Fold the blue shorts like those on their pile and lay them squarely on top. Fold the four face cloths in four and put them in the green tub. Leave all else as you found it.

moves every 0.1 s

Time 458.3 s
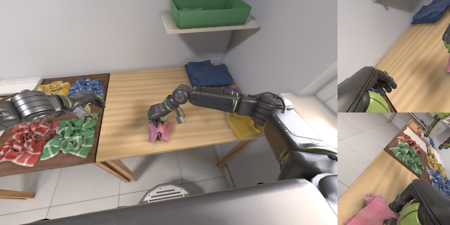C554 R482639332497600500401497486006t516526625i522547624m507548626r488548622l473549610e577580312 L423607328502599510481510402051t515486625i521420625m504420625r488420621l473418610e367544245 E492554

R501482500
R502473500500502500500e504485505
R503467500500504500500e506482505
R504465502500506500500e507482504
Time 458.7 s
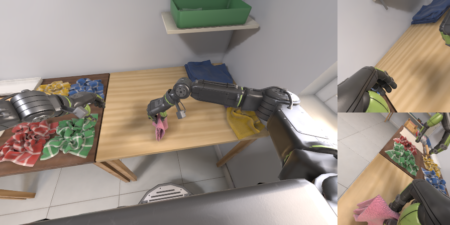C554 R483629332497600500401497490006t516526625i522547624m507548626r488548622l473549610e579574314 L423607328502599510481510402051t515486625i521420625m504420625r488420621l473418610e367544245 E492554

R505465502499508499500
R507466503499510499500
R509467505499511499500
R512468506499512498500
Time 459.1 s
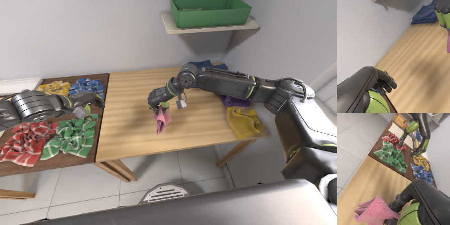C554 R485615334498600499400498504006t515526625i522547624m507548626r488548622l473549610e583567315 L423607328502599510481510402051t515486625i521420625m504420625r488420621l473418610e367544245 E492554

R515468507499512498500
R517468508500512498500
R518468509500512498500
R518469510499512498500
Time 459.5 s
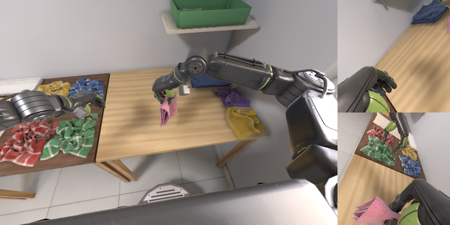C554 R492601339501600499403501523006t514526624i522546624m507548626r488548622l473549610e588559314 L423607328502599510481510402051t515486625i521420625m504420625r488420621l473418610e367544245 E492554

R520470510499512499500e510480497
R521470510499512499500
R521470511499513498500
R521470511500513498500
